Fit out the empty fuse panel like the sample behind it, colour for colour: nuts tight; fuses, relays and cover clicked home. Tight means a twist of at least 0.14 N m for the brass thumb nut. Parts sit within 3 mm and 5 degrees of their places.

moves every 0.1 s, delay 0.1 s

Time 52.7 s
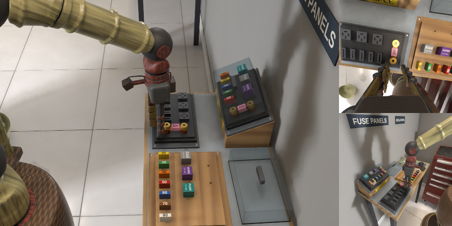C542 R491711473501600500522500403036e410591429

R526499502
R535499504
R532499504
R517498505
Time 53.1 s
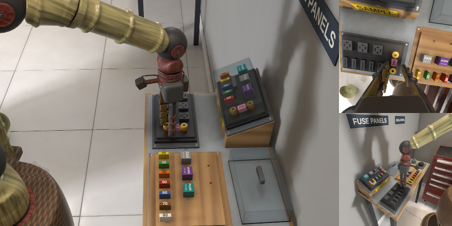C542 R501711475500600501523501403037e417593432

R498498504
R472497499
R456498492
R466498488
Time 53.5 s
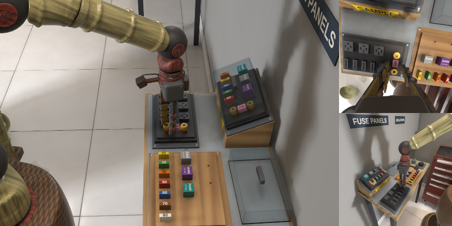C542 R497711475501600500522500402036e417593432

R488499489
R513499496
R527499503
R536498504
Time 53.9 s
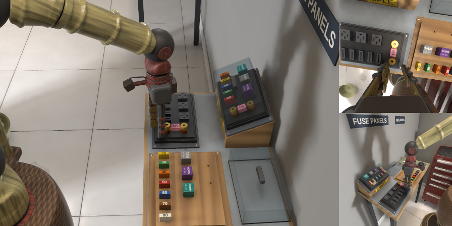C542 R492711473501600501523501403038e411591430

R532498503
R516498504
R498498504
R473498499
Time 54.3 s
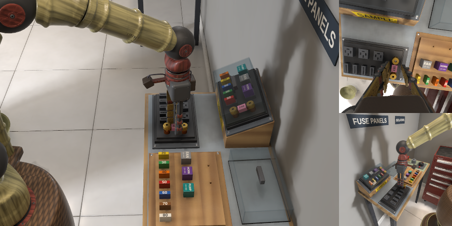C542 R504711476500600501522500402036e420594433

R457498493
R466497488
R488498489
R513500495
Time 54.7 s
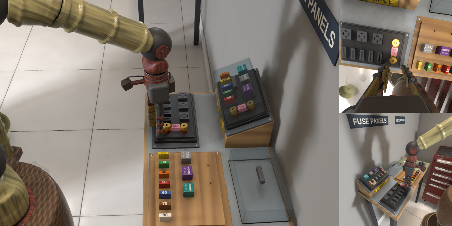C542 R491711473502600500522500403036e410591429

R527500502
R537499504
R533499504
R517498504
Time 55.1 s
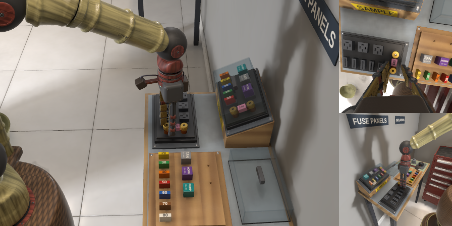C542 R501711475500600501523501403037e417593432

R498498504
R473498499
R457498493
R466497488
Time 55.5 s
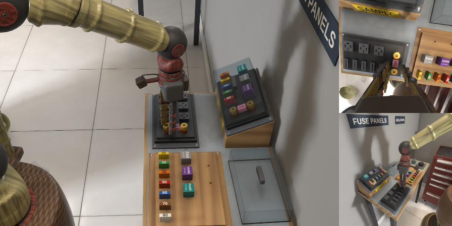C542 R497711475501600500522500402036e417592432

R488498488
R513500495
R527500503
R536499505
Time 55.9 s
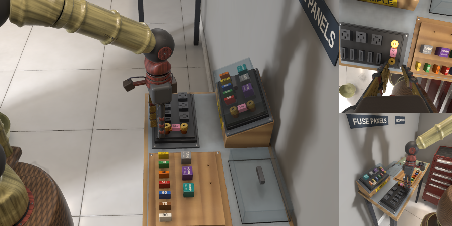C542 R494711473501600501523501403037e411591430

R532499503
R517498504
R498498504
R473497499
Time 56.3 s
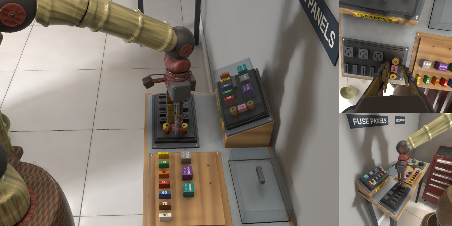C542 R504711476500600501522501402036e421593433

R457497493
R466498488
R486499488
R500500492
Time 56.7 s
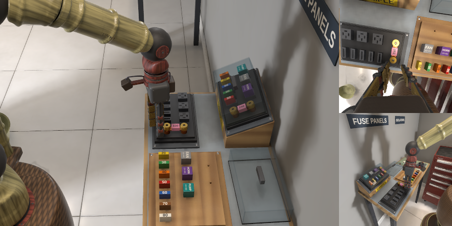C542 R491711473502600500522500403036e410590429

hold
R501499499
hold
R503498500
R514498502
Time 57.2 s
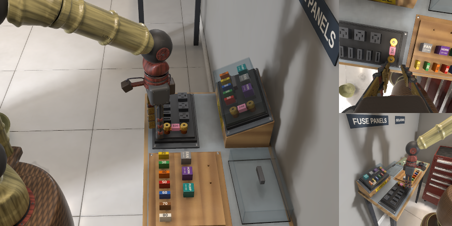C542 R491711472501600500523500403036e410590429

R527498505
R537498505
R533498503
R517498505
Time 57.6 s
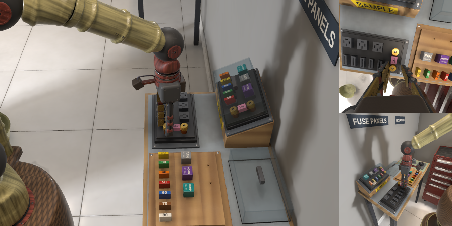C542 R499711474500600501523501403037e418592432

R499498504
R473497499
R457497492
R466498488
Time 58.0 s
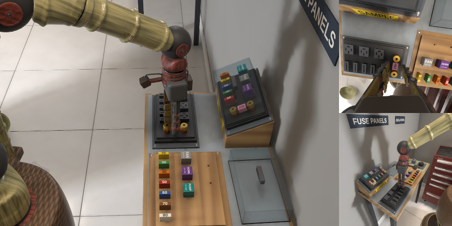C542 R500711476500600500522500402036e417592432

R489499489
R513499496
R527500502
R535499504
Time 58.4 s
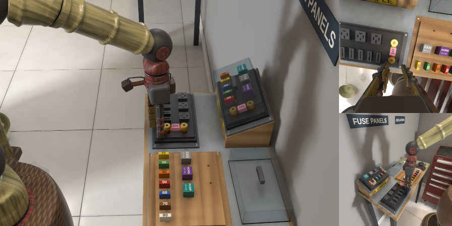C542 R492711473501600501523501403037e412590430

R531498503
R517497504
R499497504
R474498499
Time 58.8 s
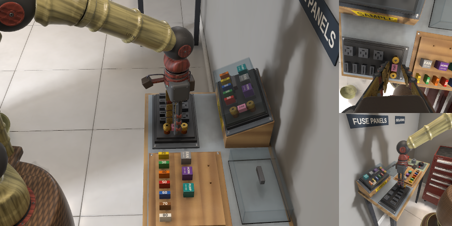C542 R504711476500600501522501402036e421593433

R457498493
R466498488
R488498489
R513499495
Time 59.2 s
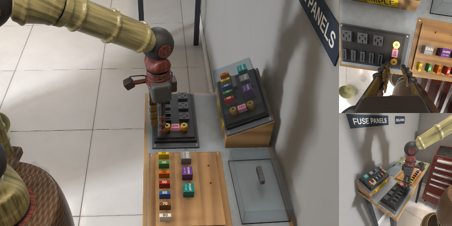C542 R491711473502600500522500403036e410590430

R527499503
R536499504
R532499503
R517498504
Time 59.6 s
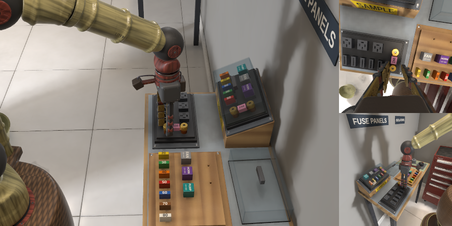C542 R498711474501600501523500403036e417592432

R498498504
R473498499
R457498493
R466497488
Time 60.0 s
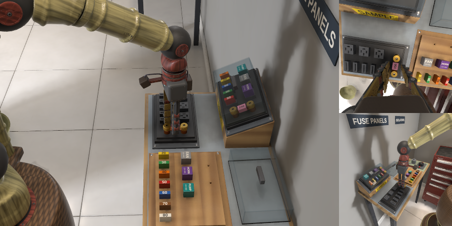C542 R500711476500600500522500402036e417592433

R488498489
R512500495
R527500503
R536499504
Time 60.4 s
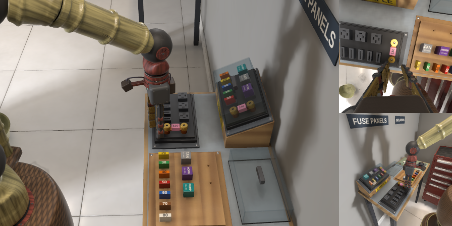C542 R492711473501600501523501403038e412590430

R535498504
R520498505
R503498505500499498500
R483498500500492498500
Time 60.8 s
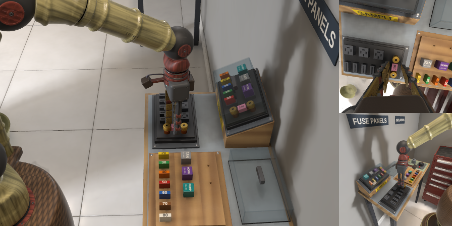C542 R503711476499600501523501403036e421593434

R472497496500483499500
R478497496500470499500
R492498498500462500500
R501499500500473501500
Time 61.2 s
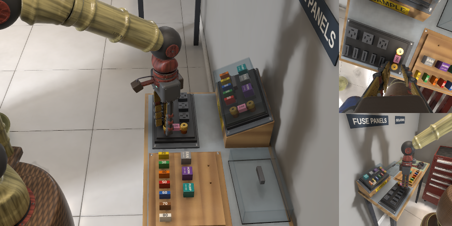C542 R496711475501600501546500411036e414591431

R501500500500490501500
hold
R498497499500500499464
hold
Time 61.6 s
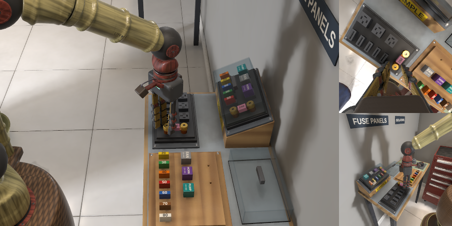C542 R496711475500600501566500425036e415591432

hold
hold
hold
hold
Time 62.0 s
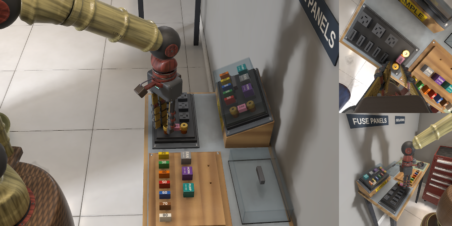C542 R496711475501600501567500425027e415591432

hold
hold
hold
hold
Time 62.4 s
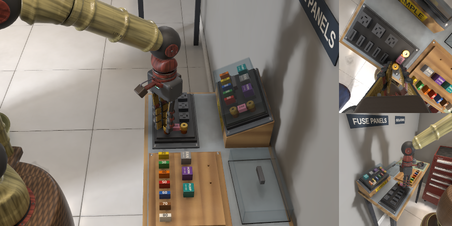C542 R496711475501600501566500425021e415591432

R499498499500501500500
R499498499500508500500
R498498499500516500500
R499498500500519500500
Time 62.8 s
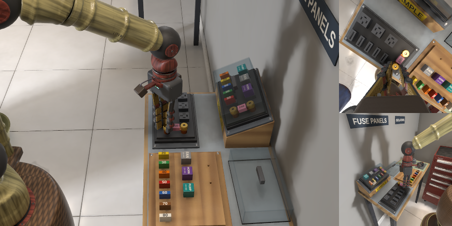C542 R496711475501600500563500423020e415591432

R499498500500519500500
R499498500500519500500
R500498500500518499500
R499498500500512499500
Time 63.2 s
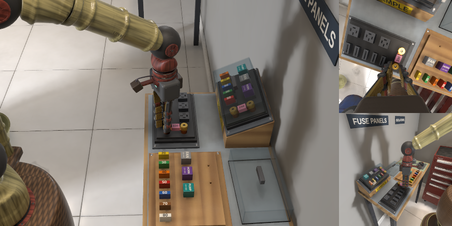C542 R496711476500600500540500408019e415591432

R499498499
hold
hold
R499498499500501500510
hold
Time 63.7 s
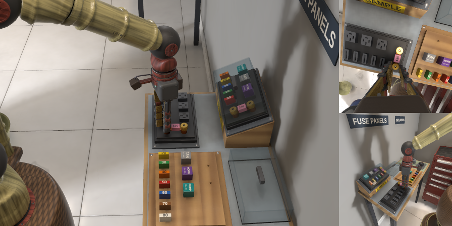C542 R496711476501600500531500405019e415591432

hold
hold
hold
hold
hold
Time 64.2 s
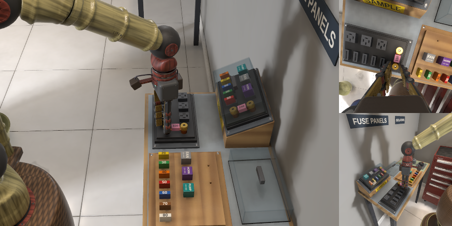C542 R496711476501600500530500405029e415591432

hold
R499492499
R499481499
R498473491501502498491
R495475475501504494500
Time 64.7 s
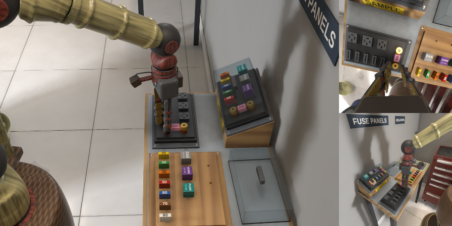C542 R496708476501600500530500405029e414590431

R493482461501506491500
R493491454501508490500
R493499452500509490500
R493503452500508489500
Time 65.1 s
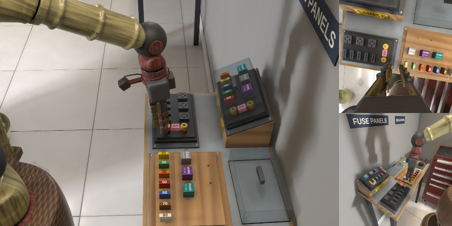C542 R494700461513599502522499402020e399586422

R494502453501508489500
R493502452502508489500
R495506454502508490500
R497511458501507491500
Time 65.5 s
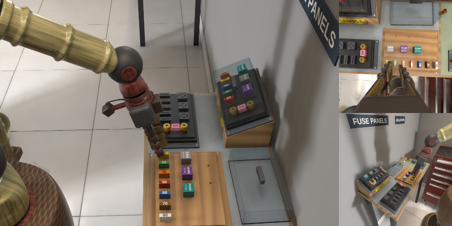C542 R491702441528596502510499400020e383586416

R501515468500505494500
R503516482
R503513492
R501506497
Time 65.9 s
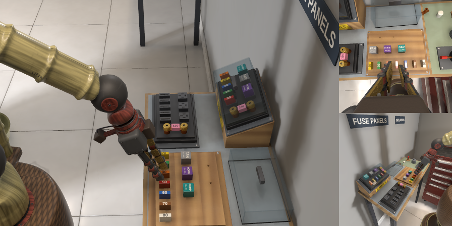C542 R492708428537593502503501400020e379588415

hold
hold
hold
R503507499
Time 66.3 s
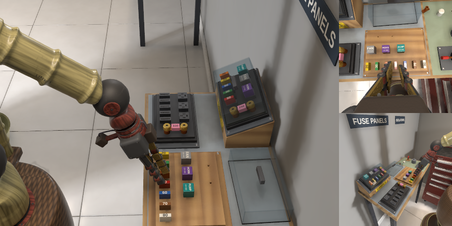C542 R492710427537593501502500400020e380588416

R505514499
R505515499
R504510499
R501504499
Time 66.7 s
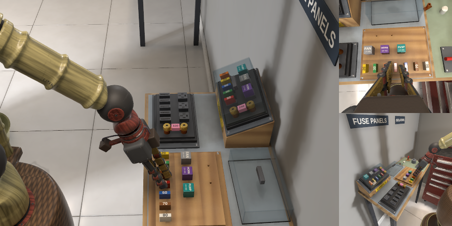C542 R494715427537593501502500400020e386589416

hold
hold
R499499499500500500480
hold
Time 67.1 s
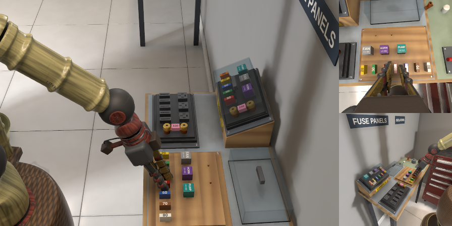C542 R495716427537593501502500400020e387589416

hold
R499498499
hold
hold
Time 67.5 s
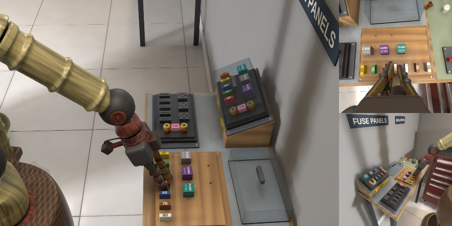C542 R495716427537593501502500400011e387589416

hold
hold
hold
hold
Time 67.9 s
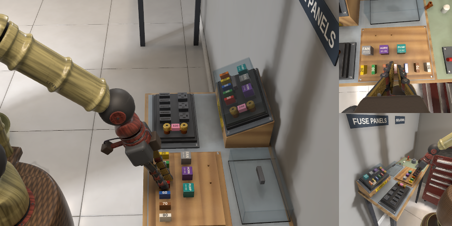C542 R495716427537593501502500400009e387589416

R499496499
R499485499
R499472501
R499461509
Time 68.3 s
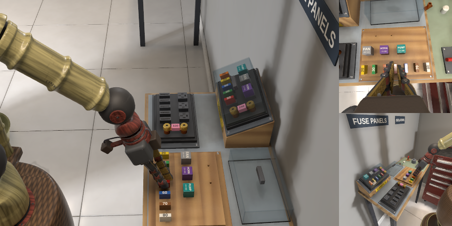C542 R495715427537593501502500400008e385588416

R500459519
R500471534
R500486547
R501495554
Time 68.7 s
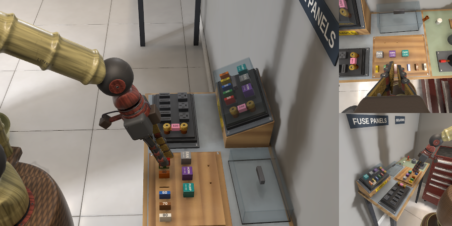C542 R495700433537593500502500400008e379586415

R500496556
R499497555
R499496555502499499500
R499497555
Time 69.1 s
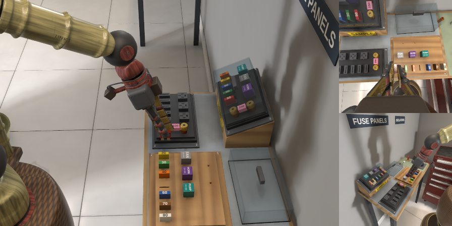C542 R495698459537593500502499400008e387586417

R499499554
R500506548501500500500
R499514538
R499520522
